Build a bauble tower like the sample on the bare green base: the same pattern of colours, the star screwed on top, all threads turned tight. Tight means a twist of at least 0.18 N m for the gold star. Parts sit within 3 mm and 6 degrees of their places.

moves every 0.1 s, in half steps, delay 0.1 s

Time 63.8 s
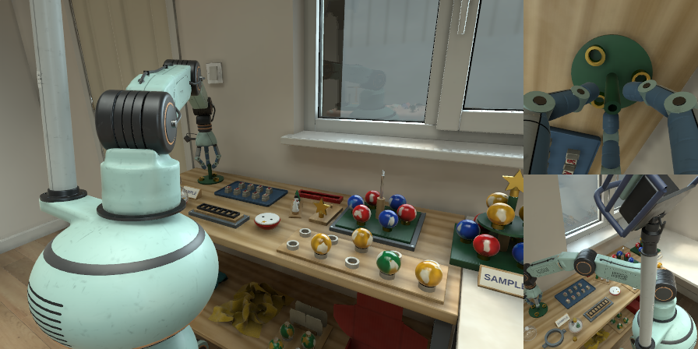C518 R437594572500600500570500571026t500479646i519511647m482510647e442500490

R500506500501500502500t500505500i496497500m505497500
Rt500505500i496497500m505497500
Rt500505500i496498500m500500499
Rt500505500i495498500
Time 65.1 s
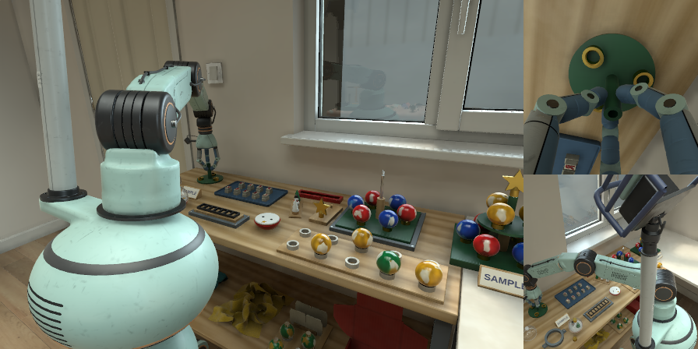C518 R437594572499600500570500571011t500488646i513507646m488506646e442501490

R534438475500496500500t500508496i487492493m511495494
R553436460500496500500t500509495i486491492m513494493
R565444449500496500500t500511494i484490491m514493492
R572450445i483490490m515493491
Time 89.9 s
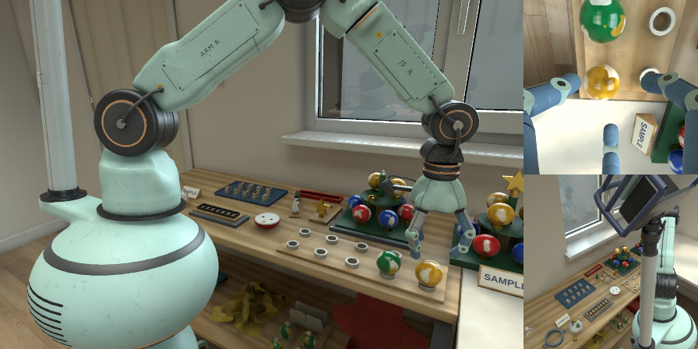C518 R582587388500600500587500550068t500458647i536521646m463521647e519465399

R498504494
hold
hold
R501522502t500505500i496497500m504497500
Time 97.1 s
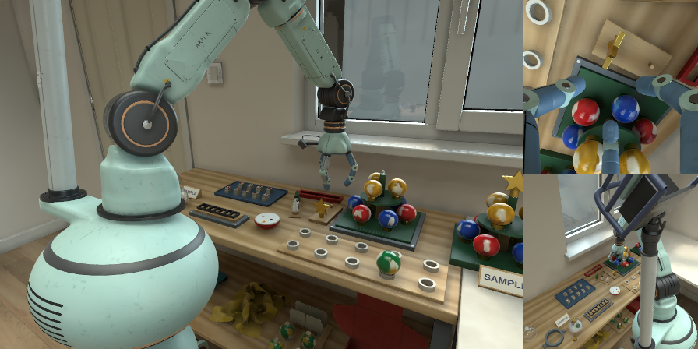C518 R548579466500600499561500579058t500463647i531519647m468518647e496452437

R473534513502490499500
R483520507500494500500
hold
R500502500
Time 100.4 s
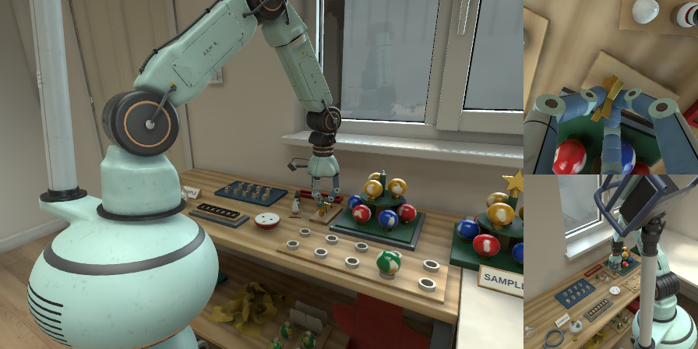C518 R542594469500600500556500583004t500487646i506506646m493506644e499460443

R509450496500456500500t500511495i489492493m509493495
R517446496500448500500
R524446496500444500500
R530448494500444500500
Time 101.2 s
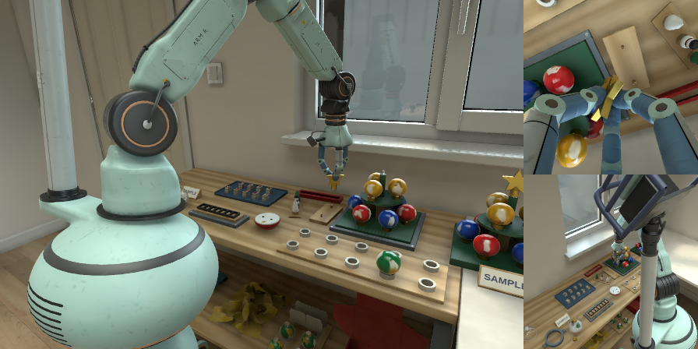C518 R551572467500600501487499599004t500486647i506505646m493505645e494450435

R544460490500444500500
R545464489500444500500
R548466489501444497500
R550466488501444497500
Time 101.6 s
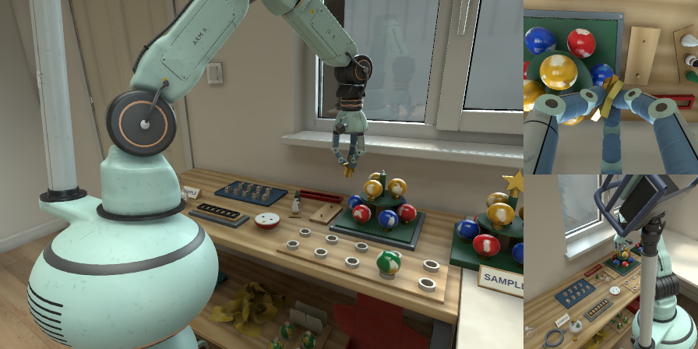C518 R561562465500600501447500585004t500486647i506505646m493505645e496450433

R552468487499444498500
R553474489499444498500
R553482489499448498500
R548490489499452498500
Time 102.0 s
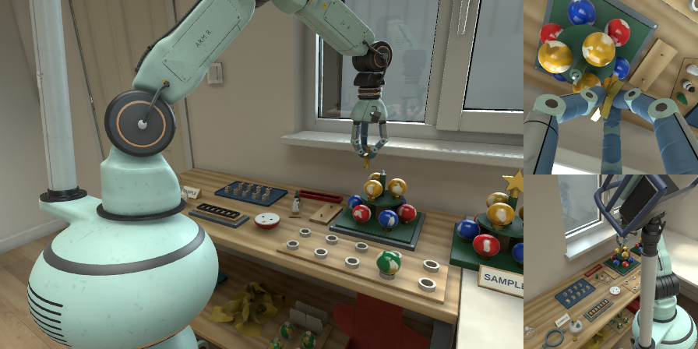C518 R572555462501600501416500554004t500486647i506505646m493505645e501453431

R539500491500462500500
R527508494500472500500
R515508497501484497500
R504504499501494497500
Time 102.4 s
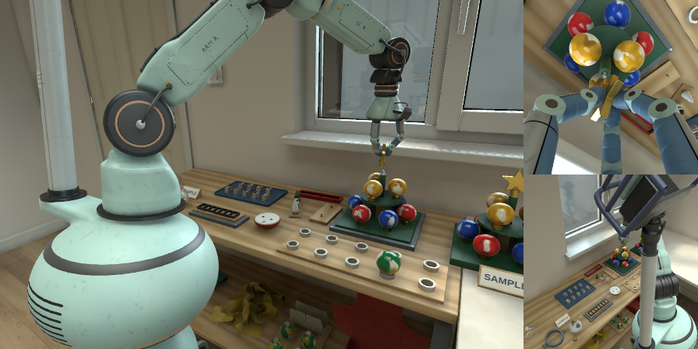C518 R581555460500600501404500527004t500486647i506505646m493505645e506458430

R500500500t500511494i490491493m509493494
hold
hold
R500502500499500498500
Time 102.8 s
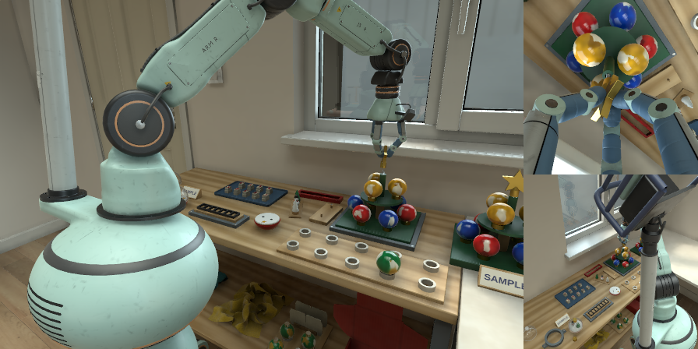C518 R582556460502600501403501525004t500486647i506505646m493505645e506458430

R498504501500500493500
R497506502499500491500
R497506499
R500506500
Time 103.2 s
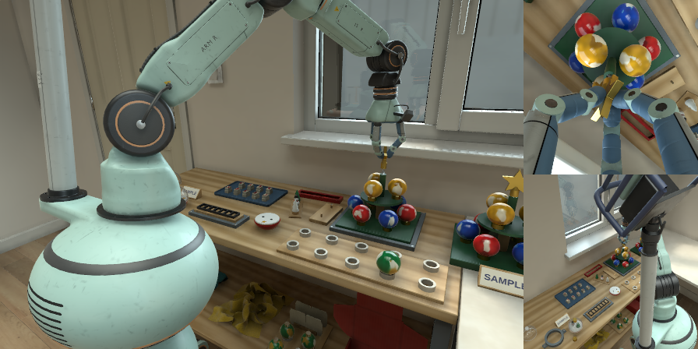C518 R582556460506600501403505525004t500486647i506505646m493505645e505457431

R502508499
R500510500
R500510500
R500508500
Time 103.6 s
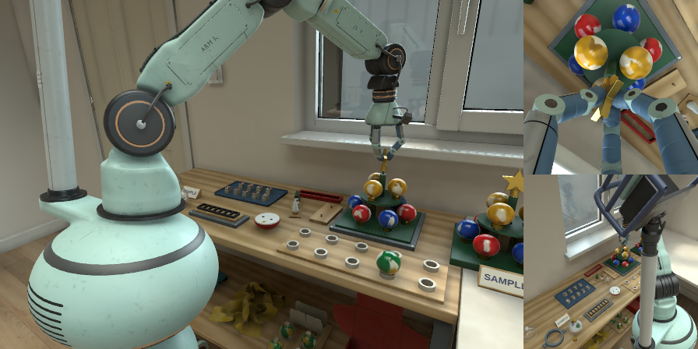C518 R582558460506600500403506525004t500486647i506505646m493505645e505458431

R500508500
R500506500
hold
hold
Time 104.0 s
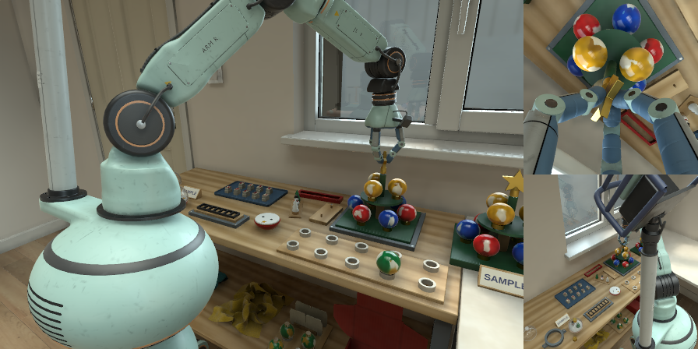C518 R582560460506600500403506525004t500486646i506505646m493505645e506458431

R500502500500508500500
R499502503500524500500
R499502503500534500500
R501502502500536500500i489493493m507494495
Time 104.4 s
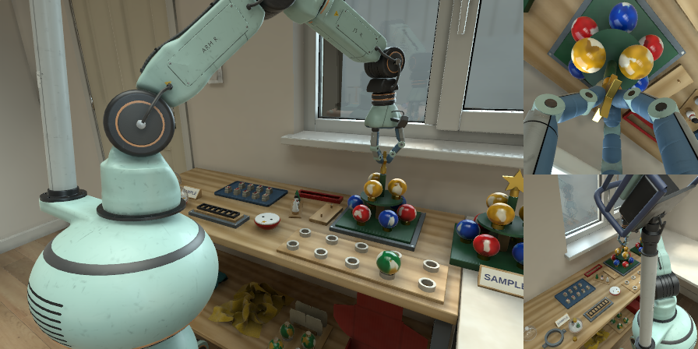C518 R582560460506600500407506536004t500486647i506505646m494505644e506458431

R501502502500536500500
R501502502500536500500
R501502502500538500500
R501502502500536500500
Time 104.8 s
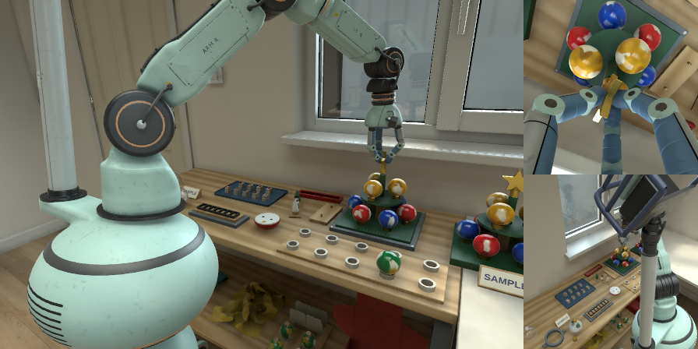C518 R582560460506600498420506560004t500486646i506505646m494506644e506459432

R501502502500528500500
hold
hold
hold
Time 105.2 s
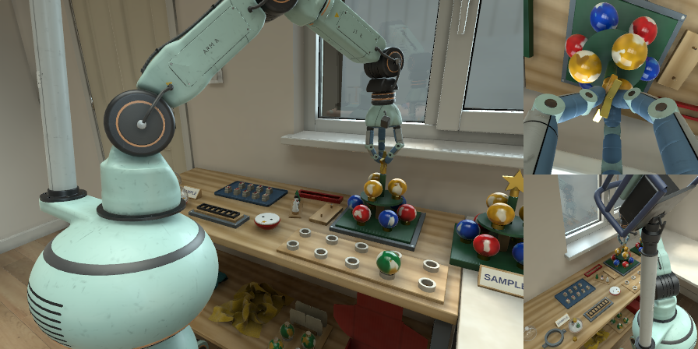C518 R582560461506600497431506572005t500486647i506505646m494506644e506459432

R500502500t500506498i494496497m504496498
R500504500t500501500i499500500m501500500
Rt500498500i502501500m498501500
Rt500496500i504502500m496502500
R500502500501500502500t500490499i512506500m489505500
R502500499501498502500t500479499i522512500m475512501
R502498499501496502500t500476500i527515501m472514502
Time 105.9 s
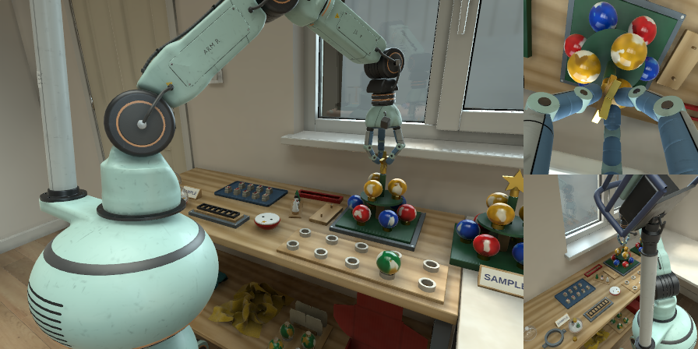C518 R582560461505600497431506572019t500479647i513509646m488509645e506460432

R502496499502494503500t500481500
R503496498502494503500m489506501
R503498498502494503500t500497500i506502500
R502498499501494504500
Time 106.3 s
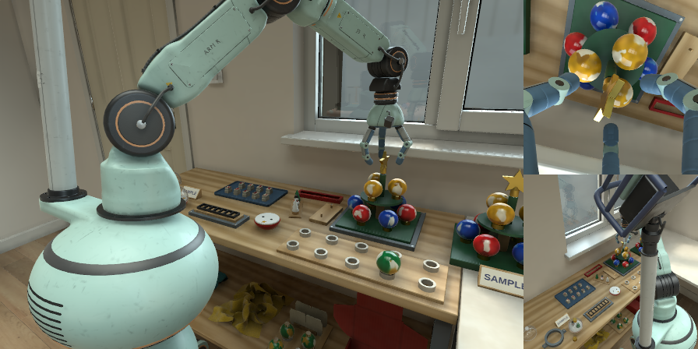C518 R583560460503600499428503569069t500457647i536522647m463521647e507460432

R502496499501494504500
R502496499502494503500
R498498497502494503500
R481500489501496502500
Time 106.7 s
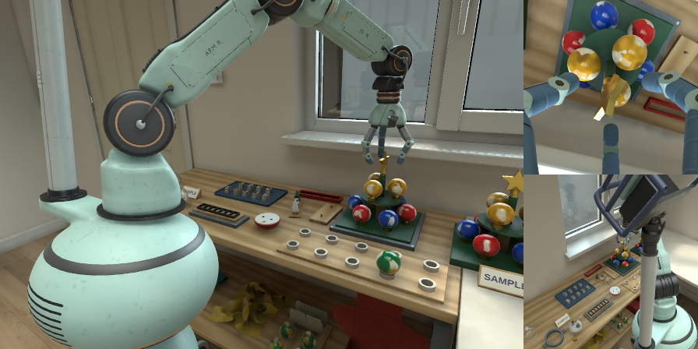C518 R583559460500600500425500566070t500457647i538521647m463521647e508461431

R461500485500496500500
R449498496500496500500
R447498514m499500500
R456500532500496500500
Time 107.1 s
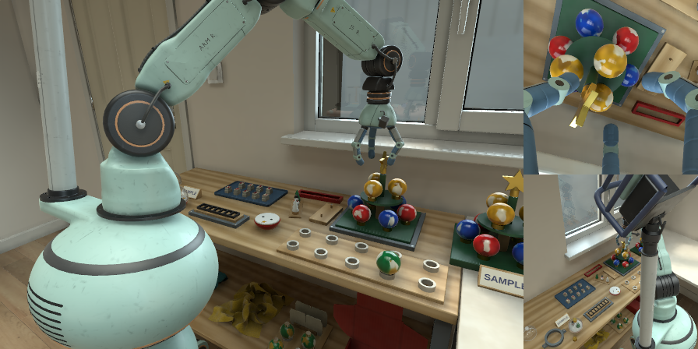C518 R574559459500600500423500564070t500457647i538521647m463521647e504456430

R470502544
R486502550499496503500
R504500553499496503500
R522502543500496500500
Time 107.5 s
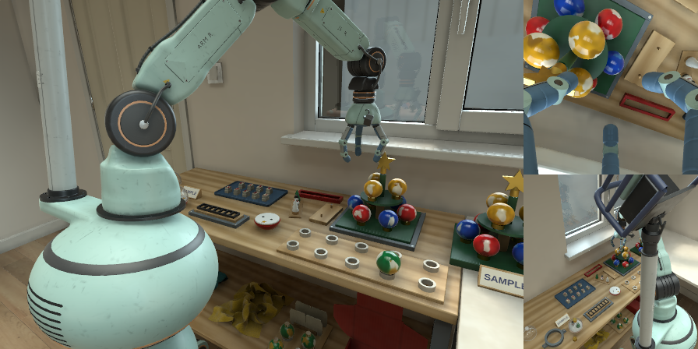C518 R568559468499600500421499561071t500455647i538521647m462521647e500454434

R536500532502496499500
R545500510502496499500
R548500489500496500500
R540502471500494500500
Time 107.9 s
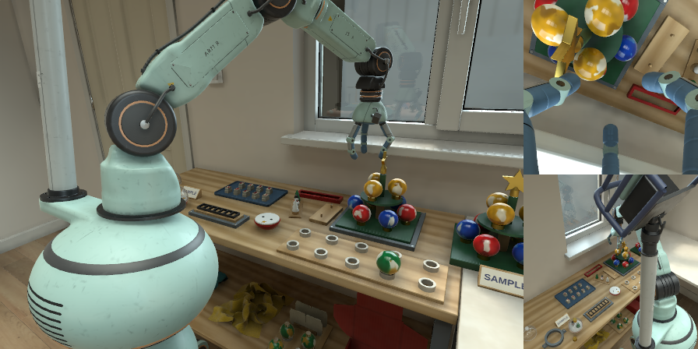C518 R576559473499600500419500559070t500458646i538521647m462521647e505461437

R529502457
R508500451500496500500t500498500
R494500451500496500500
R492500469t500497500
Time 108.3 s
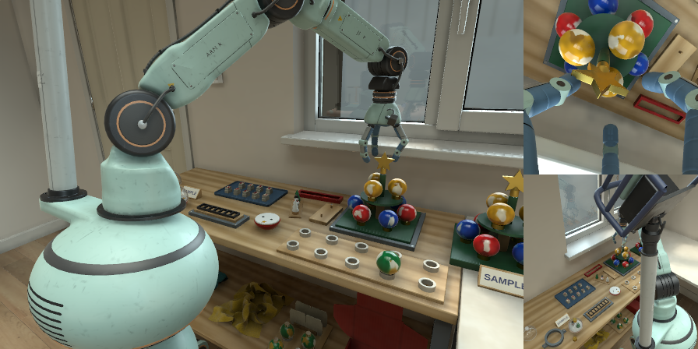C518 R581559464499600500417499556070t500458646i538521647m462521647e508462434

hold
hold
hold
R481500489500498500500t500501500
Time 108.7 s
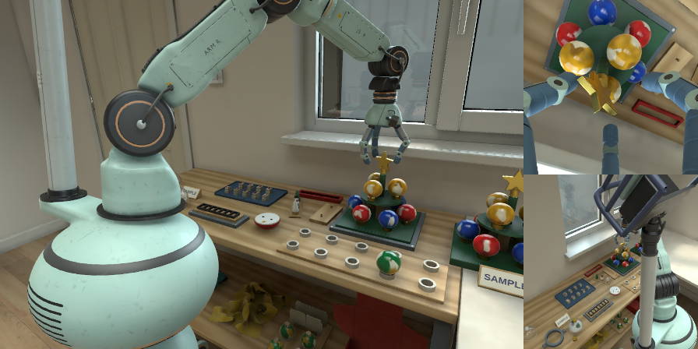C518 R580559462499600500417499556071t500455646i538521647m462521647e507460432

R462498480499496498500
R451498487
R448498506500496500500
R456500524t500502500
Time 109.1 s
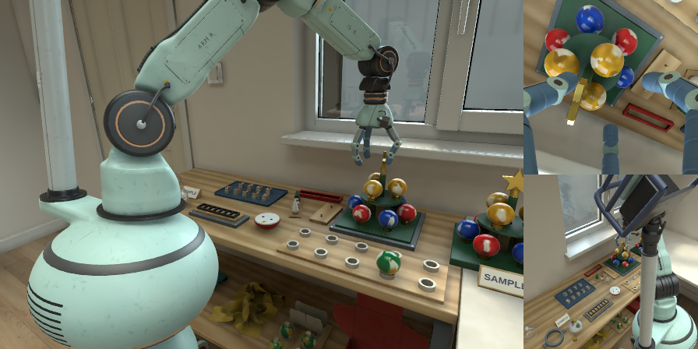C518 R572559459500600500416500554072t500455646i538521647m462521647e503455431

R470500537500496500500
R486500548
R503500548501496502500t500503500
R522502540
